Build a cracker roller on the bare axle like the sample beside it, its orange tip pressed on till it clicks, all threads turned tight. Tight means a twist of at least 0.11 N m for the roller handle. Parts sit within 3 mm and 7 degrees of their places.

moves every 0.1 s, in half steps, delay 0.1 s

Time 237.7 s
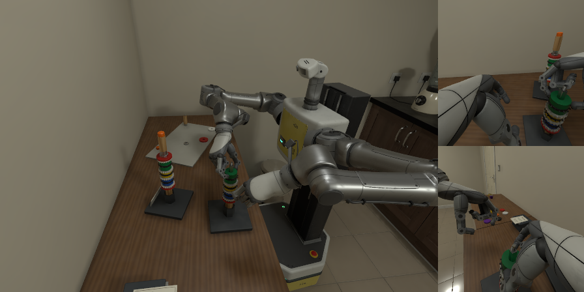C531 R513622405540587470439500421027t515521622i517580624m507548568r489547560e490593528 L524621376481587546592500538032t514483623i516416624m507453580r489457571e643581347

Rt499496502i499504500
Ri499503501m500500501r500499501
Rt500499500m500499506r500498505
Rm500498508r500497507
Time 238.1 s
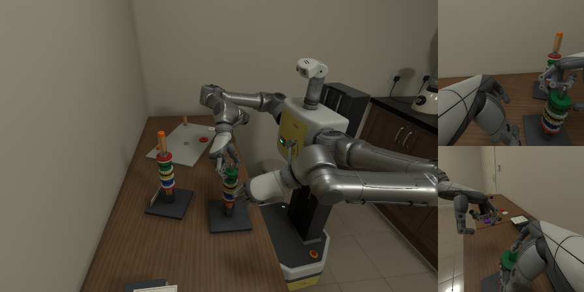C531 R513622405540587470439500421032t514517623i516584624m507547572r489545563e490593528 L524621376481587546592500538032t514483623i516416624m507453580r489457571e642581347

Rm500499508r500497507
Rm500500506r500499506
hold
R500498504t499499502i500502501
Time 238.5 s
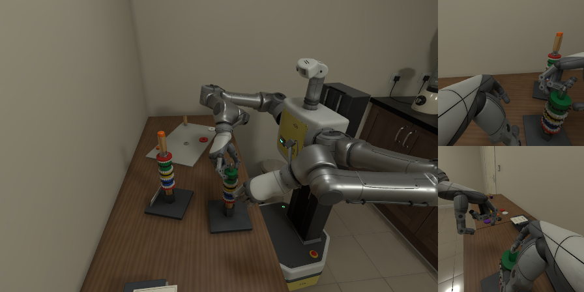C531 R513622405540587470439500421032t514518623i516584625m507547579r489544570e490593528 L524621376481587546592500538032t514483623i516416624m507453580r489457571e642581347

R491494513m500500501r500500501
R477492524i500501501
R463490544e494496544
R450492565e493496564
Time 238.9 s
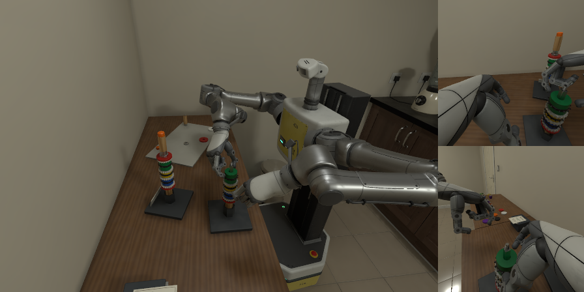C531 R508621409540587470439500421033t514517625i516585626m507547580r489544571e489592533 L524621376481587546592500538032t514483623i516416624m507453580r489457571e642581347

R450498584500502500500e493502581
R454504598500506500500
R462508604500506500500
R470512606502506501500
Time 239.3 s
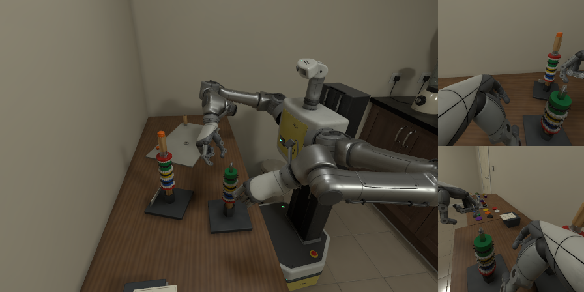C531 R498622428538586468436499423033t514517625i516585626m507547580r489544571e489594553 L524620376481587546592500538032t514483623i516416624m507453580r489457571e643581347

R476516608502506501500
R480518608500506500500e520512608
R484520610501506498500e528506605
R485520611503506499500
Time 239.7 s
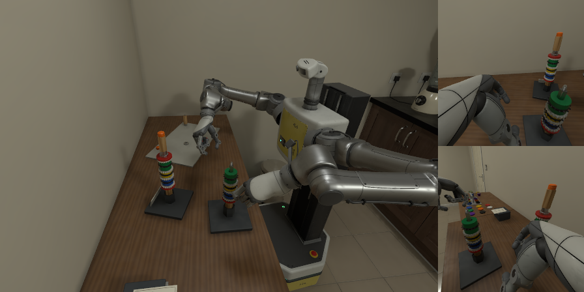C531 R493626454536587466432499427033t514517625i516585626m507547580r489544571e493596576 L524621376481587546592500538032t514483623i516416624m507453580r489457571e643581347

R488520610503506499500
R491520609500506500500
R493522610500506500500
R493524610501506498500
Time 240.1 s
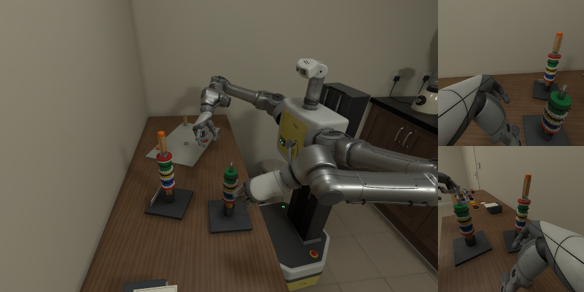C531 R491630474534587464429499430033t514517625i516585626m507547580r489544571e504598599 L524620376481587546592500538032t514483623i516416624m507453580r489457571e643581347

R495524609501506498500
R495524609502506501500e578484585
R495524609502506501500
R497524610501506498500
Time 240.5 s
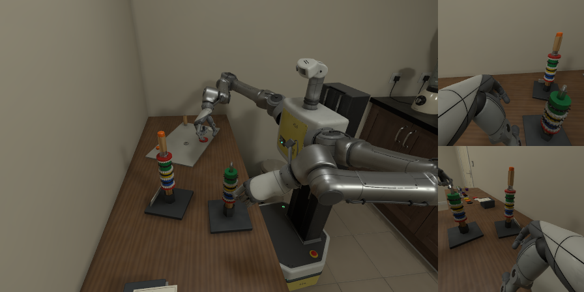C531 R489637500532587462425499434033t514517625i516585626m507547580r489544571e521596618 L524620376481587546592500538032t514483623i516416624m507453580r489457571e643581347

R498526608501506498500
R498526608501506498500
R498526608502506501500
R498524608502506501500
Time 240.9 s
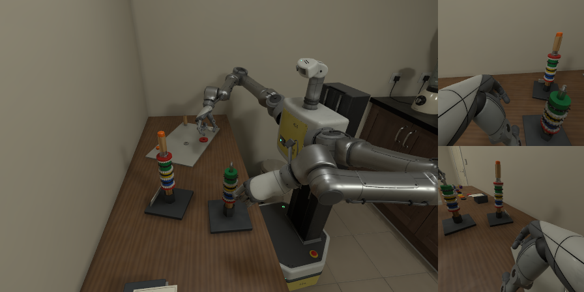C531 R488642520531587461422499437033t514517625i516585626m507547580r489544571e541590630 L524620376481587546592500538032t514483623i516416624m507453580r489457571e642581347

R501526607501506498500
R501528607501506498500
R501528607502506501500
R501528607502506501500
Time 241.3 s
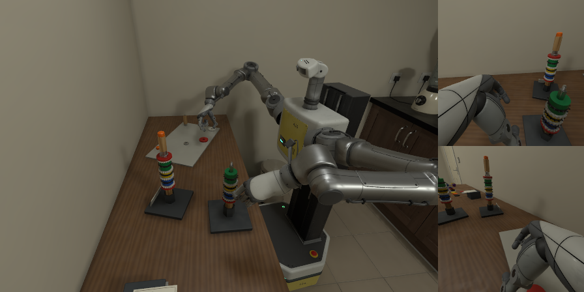C531 R488648543529586459419499441033t514517625i516585626m507547580r489544571e558583634 L524620376481587546592500538032t514483623i516416624m507453580r489457571e642581347

R501528607503506499500
R502530608503504499500
R503530606500504500500
R504532605500506500500
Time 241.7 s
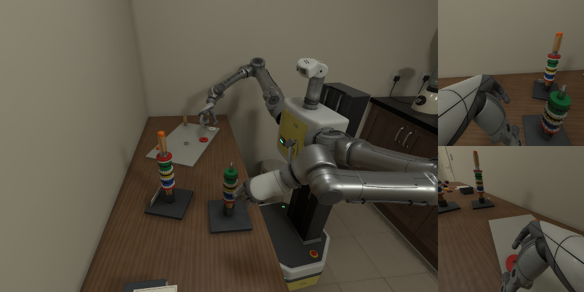C531 R488655568527586457416499445033t514517625i516585626m507547580r489544571e568578635 L524620376481587546592500538032t514483623i516416624m507453580r489457571e642581347

R504534605503506499500
R503536602503506499500
R504536591
R505534576502504501500
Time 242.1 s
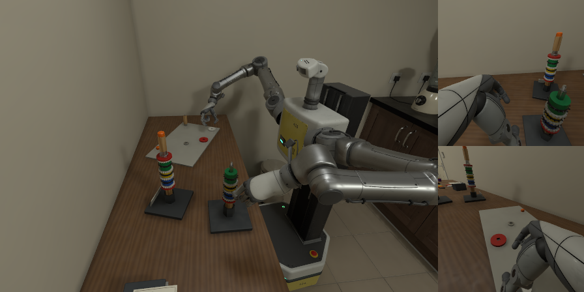C531 R489662587526586457414500449033t514517625i516585626m507547580r489544571e570577635 L524620377481587546592500538032t514483623i516416624m507453580r489457571e642581347

R505522545
hold
hold
hold
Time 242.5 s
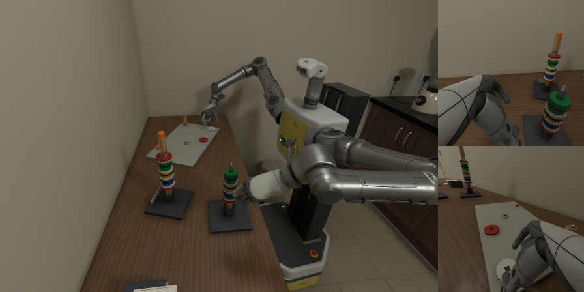C531 R489665592525587457414500450033t514517625i516585626m507547580r489544571e570577635 L524620377481587546592500538032t514483623i516416624m507453580r489457571e642581347

hold
hold
R502498496
hold
hold
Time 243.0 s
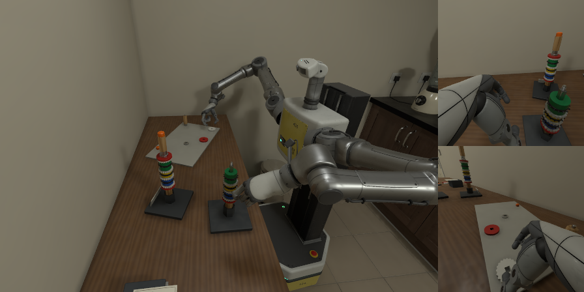C531 R489665592525587457414500450033t514517625i516585626m507547580r489544571e570577635 L524620377481587546592500538032t514483623i516416624m507453580r489457571e642581347

hold
R503510508
R504518515
R505514512
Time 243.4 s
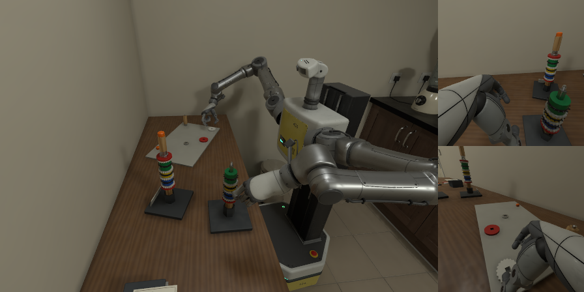C531 R489667593525587457414500449033t514517625i516585626m507547580r489544571e570578635 L524620377481587546592500538032t514483623i516416624m507453580r489457571e642581347

hold
R502498501
hold
R501502498
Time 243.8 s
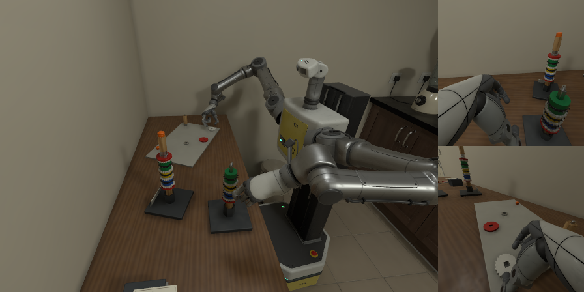C531 R489668594525587457414500449033t514517625i516585626m507547580r489544571e570578635 L524620377481587546592500538032t514483623i516416624m507453580r489457571e642581347

R507514490
R512526484
R509524487
R504516496
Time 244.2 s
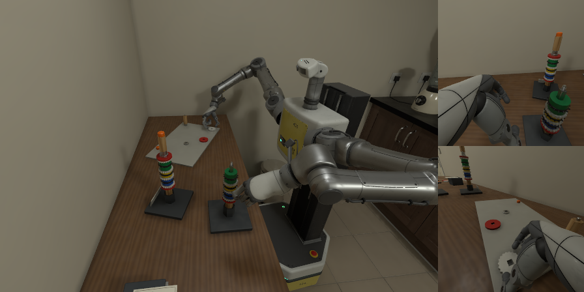C531 R491672591525587457414500449033t514517625i516585626m507547580r489544571e568579635 L524620377481587546592500538032t514483623i516416624m507453580r489457571e642581347

R503508499
hold
hold
Rt500502498i500498498
Rt501505498i501495498
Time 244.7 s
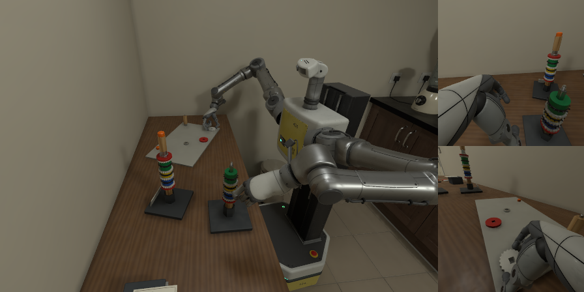C531 R491673592525587457414500449033t514517625i516585626m507547580r489544571e568579636 L524620377481587546592500538032t514483623i516416624m507453580r489457571e642581347

hold
Rt500501501i501498500
Rt499503501i500496500m500500498r500500498
Rt500503500i500496499m500500497r500500497
Rt500504499m500500497
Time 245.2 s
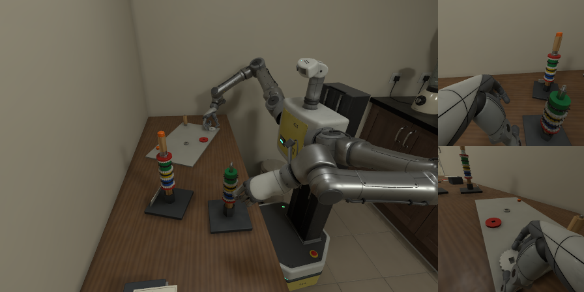C531 R491673592525587457414500449029t514519624i517581624m507547579r489544570e568579636 L524620377481587546592500538032t514483623i516416624m507453580r489457571e642581347

Rt500504499m500500497r500501498
Rt500506498i501494498r500501498
Rt500506498i501493498m500500498r500501498
Rt500507498i501492498m500500498r500500498
R502496501t500508498i501491498m500501497r500500498
R502492501t500509498i501490497r500500498
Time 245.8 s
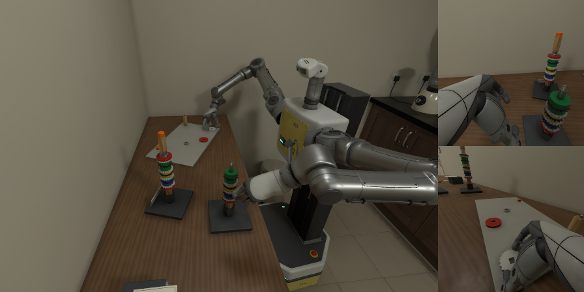C531 R491673592525587457414500449028t515520623i517581624m507547574r489545566e568579636 L524620377481587546592500538032t514483623i516416624m507453580r489457571e642581347

R500486500t500510498m500500498r500501498
R501478498t501511498i502489497m500500498r500501498
R503468499t500512497i502488496
R503464499t500512497i502487496m500501498r500500498e520494501
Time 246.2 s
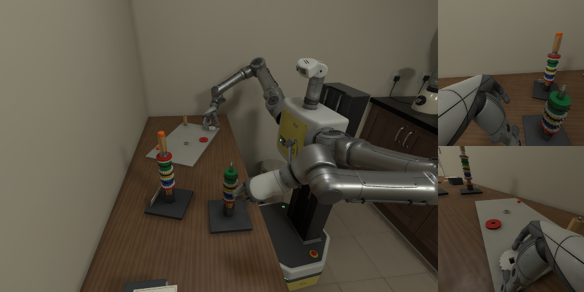C531 R491669591525587457414500450029t515520623i517581624m507548571r489546563e570578635 L524620377481587546592500538032t514483623i516416624m507453580r489457571e642581347

R502474501t501513497i502486496
R502488501498500499500t501514497i502485495m500500498r500501498
Rt501514497
Rt501514497m500500499
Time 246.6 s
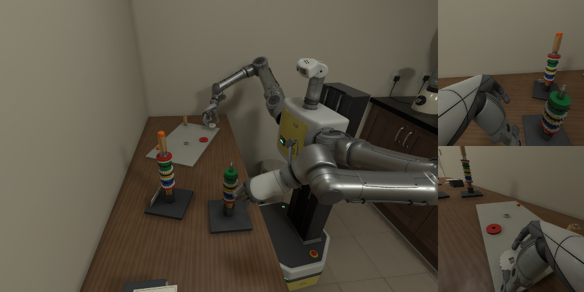C531 R491665592525587457414500450029t515520623i517581624m507548569r489546561e572578635 L524620377481587546592500538032t514483623i516416624m507453580r489457571e642581347

R502496496t501514497
R503480484t501514497m500501499
R503464466500498500500t501514497
R506452438500496500500t501514497
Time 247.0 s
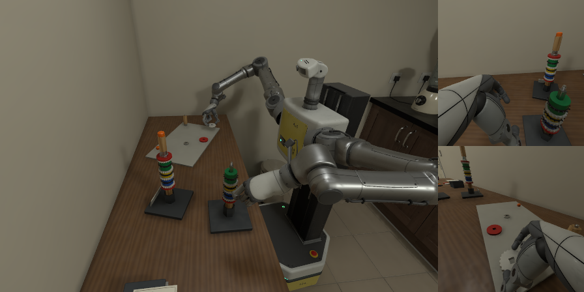C531 R491663589525586457414500449029t515520623i517581624m507549568r489547561e573577635 L524620377481587546592500538032t514483623i516416624m507453580r489457571e642581347

R508448415500494500500t501514497
R509448404500492500500t501514497
R509452400500492500500t501514497
R509456400499494502500t501514497
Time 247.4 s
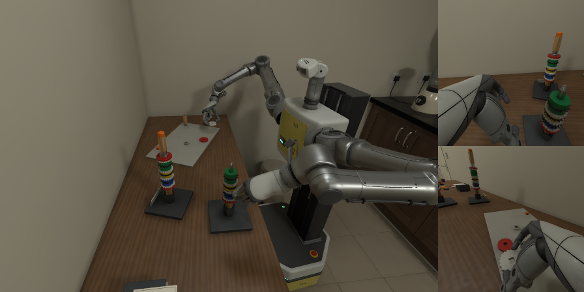C531 R492653571528587459416501445029t515520623i517581624m507549568r489547561e573575635 L524620376481587546592500538032t514483623i516416624m507453580r489457571e642581347

R509456400497494501500t501514497
R509458400497494501500t500514497
R508460397498492499500t500514497
R508460397498492499500t500514497
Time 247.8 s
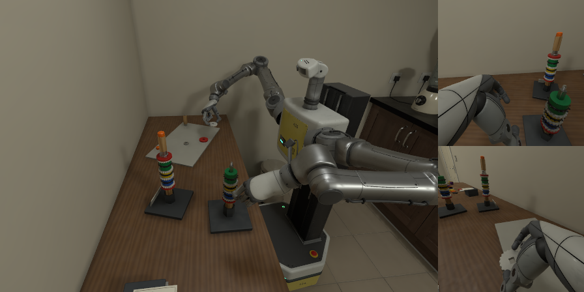C531 R494644550530587460419500441029t515520623i517581624m507549568r489547561e566578634 L524620377481587546592500538032t514483623i516416624m507453580r489457571e642581347

R507462399497494501500t500514497
R510462398497494501500t500514497
R510462398497494501500t500514497
R510462398497494501500t500514497
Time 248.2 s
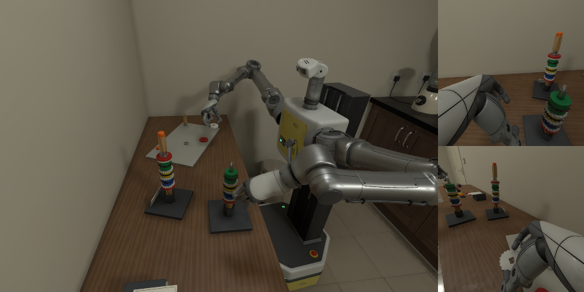C531 R496635525532587462423500436029t515520623i517581624m507549568r489547561e550585633 L524620376481587546592500538032t514483623i516416624m507453580r489457571e642581347

R510464398498494499500t500514497e399536461
R511464396500494500500t500514497e396530453
R508464397499494502500t500514497e396524440
R508464397497492501500t500514497
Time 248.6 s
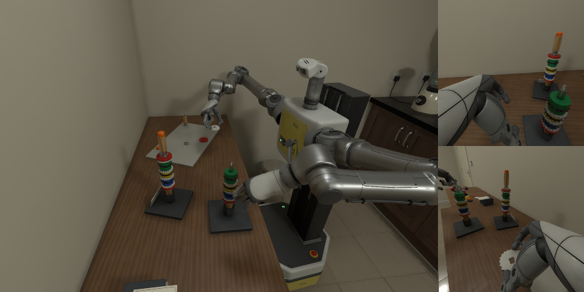C531 R497628506534587464426501433029t515520623i517581624m507549568r489547561e529592623 L524621376481587546592500538032t514483623i516416624m507453580r489457571e642581347

R510466398498492499500t500514497
R510466398498494499500t500514497
R510466398497494501500t500514497
R510466398499494502500t500514497
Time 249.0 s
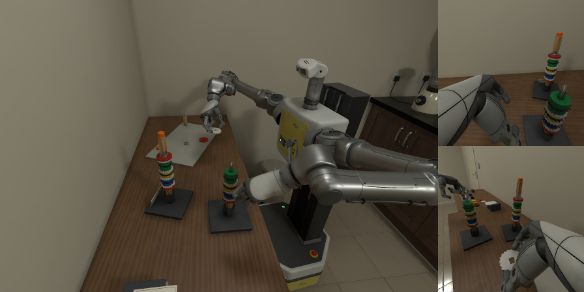C531 R499621484536587465430501429029t515520623i517581624m507549568r489547561e509594604 L524621376481587546592500538032t514483623i516416624m507453580r489457571e642581347

R510466398499494502500t500514497
R510468398497492501500t500514497e444488397
R510468398497492501500t500514497e454482395
R509468400498494499500t500514497
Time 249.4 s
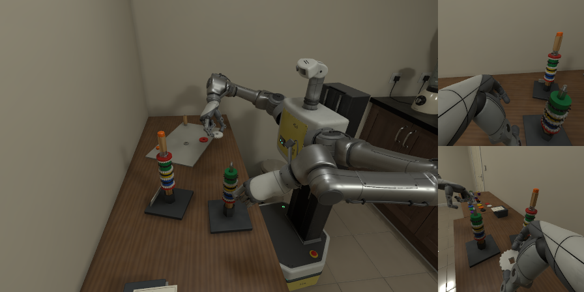C531 R500614461538587467434500425029t515520623i517581624m507549568r489547561e496591582 L524621376481587546592500538032t514483623i516416624m507453580r489457571e643581347

R509468400500494500500t500514497
R507472399499494502500t500514497
R508472397497494501500t500514497
R508476397497494501500t500514497
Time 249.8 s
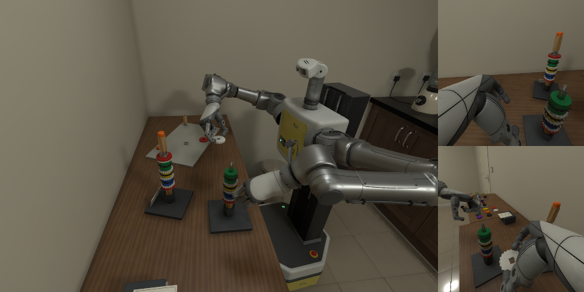C531 R502608436540587470438501421029t515520623i517581624m507549568r489547561e490588558 L524621376481587546592500538032t514483623i516416624m507453580r489457571e643581347

R507480399497494501500t500514497
R507488408497494501500t500514497
R506494420497496501500t500514497e506492420
R503500444t500514497
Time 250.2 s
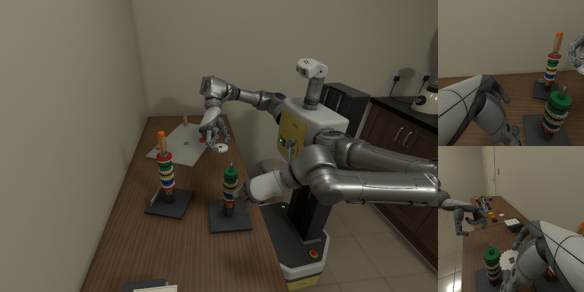C531 R504605418541587472442501419029t515520623i517581624m507549568r489547561e491585538 L524621376481587546592500538032t514483623i516416624m507453580r489457571e643581347

R502504465t500514497
R500504487t500514498
Rt500514498
Rt500514497
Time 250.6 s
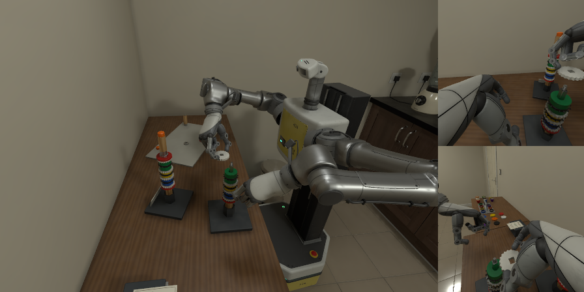C531 R504606410541587471442500419029t514519623i517581623m507549568r489547561e491585533 L524621376481587546592500538032t514483623i516416624m507453580r489457571e642581347

Rt500515497
Rt500515496
Rt500515496
Rt500514497
R502498505t500514497
Rt500514497
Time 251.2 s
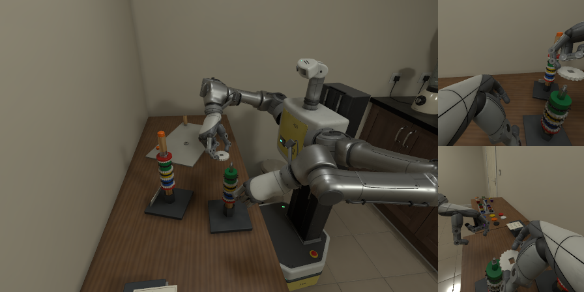C531 R504606411541587471442500419029t514519623i517581623m507549568r489547561e491586533 L524621376481587546592500538032t514483623i516416624m507453580r489457571e643581347

Rt500514497
Rt500514497
Rt500514497
R510498498t500514497
R523496489t500514497
R535498479500498500500t500514497
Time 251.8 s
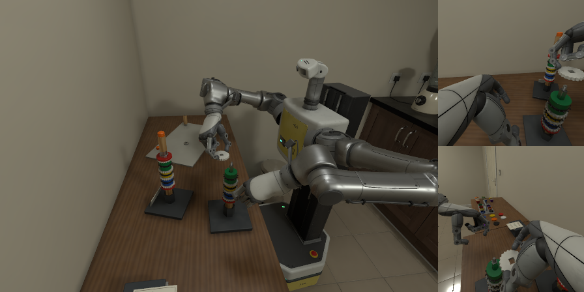C531 R505606410541587471442500419029t514519623i517581623m507549568r489547561e491585532 L524621376481587546592500538032t514483623i516416624m507453580r489457571e643581347

R539500475t500514497
R533500478t500514497
R521500488t500514497
R510502498t500514497
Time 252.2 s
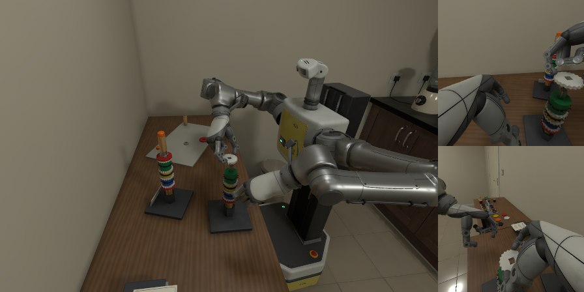C531 R512606405541587472443500418029t514519623i517581623m507549568r489547561e492584527 L524621376481587546592500538032t514483623i516416624m507453580r489457571e642581347

R505504503t500514497
R503510504t500514497
R501516503t500514497
R501518503t500514497
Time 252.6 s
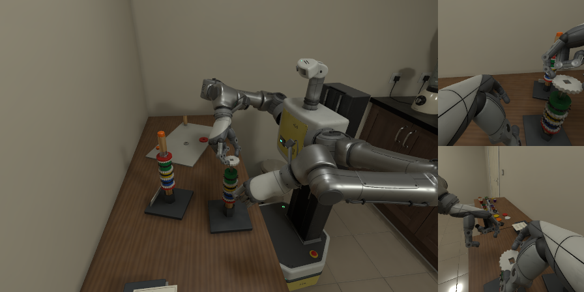C531 R513608405541587471443500418029t514519623i517581623m507549568r489547561e492586527 L524621376481587546592500538032t514483623i516416624m507453580r489457571e642581347

R501516503t500514497
R504520502t500514497
R504528502t500514497
R501528503t500514497
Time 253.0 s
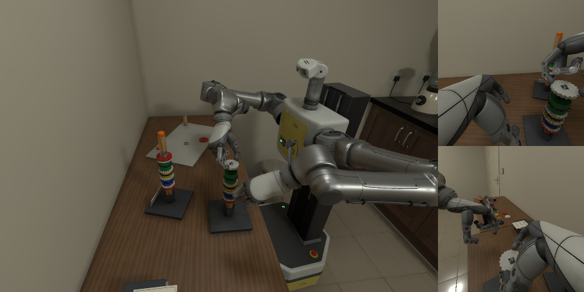C531 R513613405541587471443500418029t514519623i517581623m507549568r489547561e491589527 L524621376481587546592500538032t514483623i516416624m507453580r489457571e642581347

R501522503t500514497
R501512503t500507499i501492498
Rt500501500i500499500
Rt500499501i500501500
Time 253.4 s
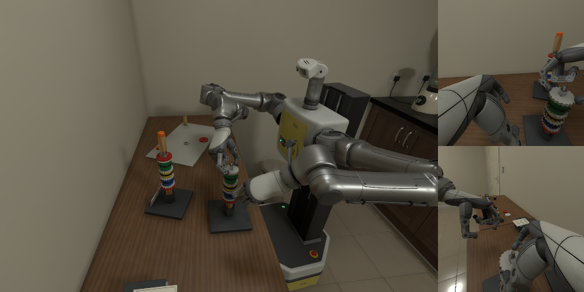C531 R513617405541587471443500418030t514519623i517581623m507549568r489547561e491592527 L524621376481587546592500538032t514483623i516416624m507453580r489457571e642581347

hold
Rt500498502i500502500
Ri500502501
Rt500498502i500503502
hold
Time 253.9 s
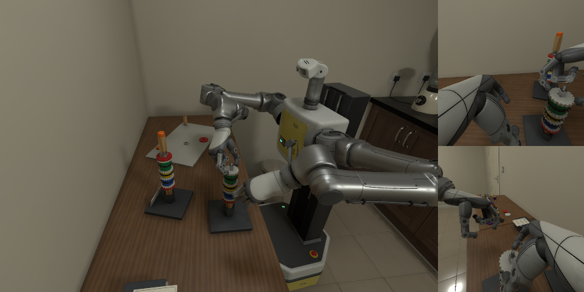C531 R513617405541587471443500418034t514517626i517584625m507549568r489547561e491591527 L524621376481587546592500538032t514483623i516416624m507453580r489457571e642581347

Rt500499501
Rt500499501
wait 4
R496496509t500499501i500500501
R483492516
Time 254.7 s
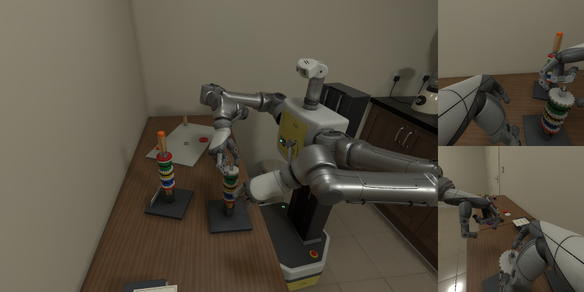C531 R512617405541587471443500418036t513515627i517585626m507549568r489547561e491591528 L524621376481587546592500538032t514483623i516416624m507453580r489457571e642581347

R470488534t500499500i500502502m500499505r500498504
R457488555t500500498m500498508r500497507e493496550
R458494577i499501501m500498508r500497507e492500576
R468506598t500500499m500500506r500499506
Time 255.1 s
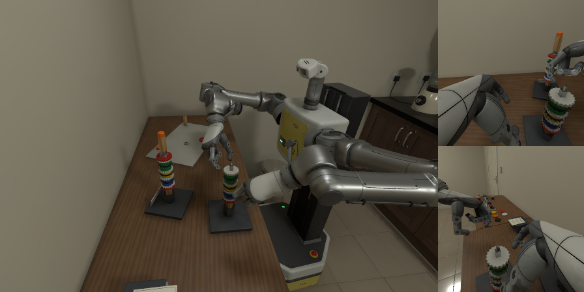C531 R504616415541587471442500418036t513515626i517587628m507547575r489543567e489591539 L524621376481587546592500538032t514483623i516416624m507453580r489457571e642581347

R480516608m500500504
R488522610m500500503
R493528610m500500502r500500501
R497530610503500499500r500500501
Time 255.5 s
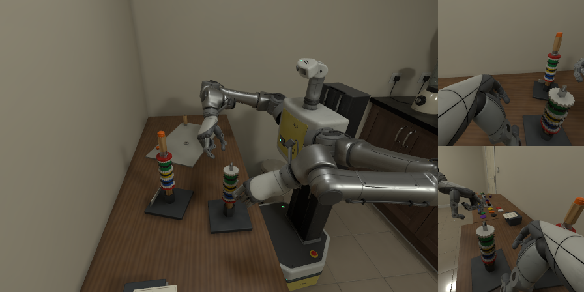C531 R501621438541587471442499418036t513515626i516587628m507547579r489543570e489596562 L524620376481587546592500538032t514483623i516416624m507453580r489457571e643581347

R497530610e524512605
R495532609
R493534610501500498500
R493534610
